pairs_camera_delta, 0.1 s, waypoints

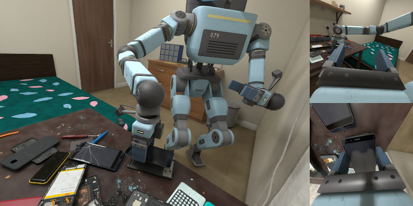R -33 140 430, -12 93 35, 30 -31 90, 70. L 332 -60 555, -94 -31 -17, -3 -39 92, 81. Camera 351, 10 -92 -39

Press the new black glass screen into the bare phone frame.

R: position x=+10 y=+6 z=-4 rotation rx=+2.6 ry=-2.6 rz=-2.6 grip=-10 | L: position x=+0 y=+0 z=+0
